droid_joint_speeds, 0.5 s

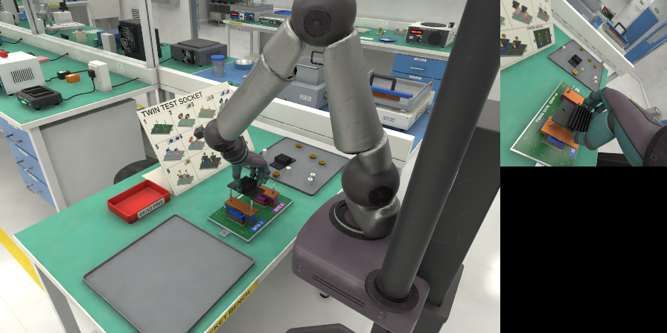R joints -43 24 -28 122 -31 53 130, 395 -5 130, 0 -1 -100, -1 -100 1, 46, tips 15 18 124, 21 79 126, 4 79 126, -12 73 122, -28 75 109. Torso joints 675. Base. Camera -96 616 680, 52 -67 -53, -79 -62 1

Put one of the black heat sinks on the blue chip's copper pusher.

[-0.03, 0.02, 0.02, -0.02, 0.02, 0.02, 0.02, 0.68, 0.000, 0.000, 0.000, 0.000, 0.000, 0.000, 0.000, 0.000, 0.000, 0.000, 0.000, 0.000, 0.000, 0.000, 0.000, 0.000, 0.000, 0.000, 0.000]
